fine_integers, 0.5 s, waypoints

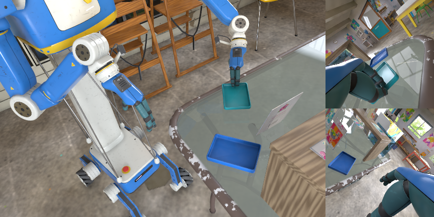R 437 -72 247, 0 0 -100, 100 0 0, 96, tips 15 -12 123, 21 106 124, 4 106 125. L 451 389 60, 14 -18 -97, -57 79 -23, 0, tips 16 -39 124, 21 -54 126, 5 -53 126. Base. Camera 918 -336 782, -58 43 -70, 70 70 -15
43658,-7234,24695,-22213,-22213,55,9600,1501,-1201,12308,2122,10563,12425,404,10632,12533,45069,38919,6019,-9446,28924,-3387,0,1565,-3947,12380,2066,-5366,12555,465,-5295,12561,0,0,0

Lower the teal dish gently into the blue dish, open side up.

43622,-7286,24702,-22218,-22218,37,9600,1500,-1198,12309,2123,10560,12426,403,10630,12534,46918,22734,6759,-16545,24144,-2350,0,1654,-5496,11797,1966,-4172,12057,484,-4624,12232,1,-16,-4
